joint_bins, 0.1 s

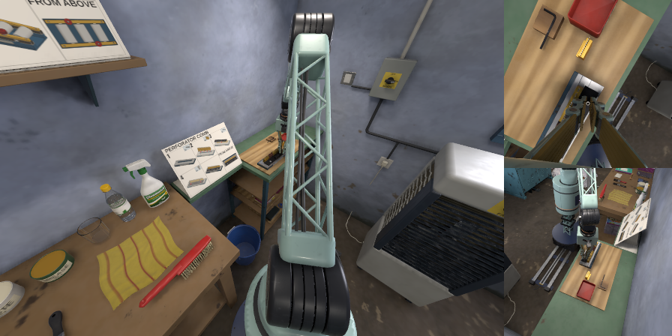R joints 56 51 85 0 44 -167, 532 -738 916, 0 0 -100, -93 -36 0, 8. Torso joints 162. Base. Camera 36 147 1600, 50 -57 -65, -75 -66 0

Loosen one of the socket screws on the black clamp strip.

128 128 128 128 128 128 34 128 128 128 128
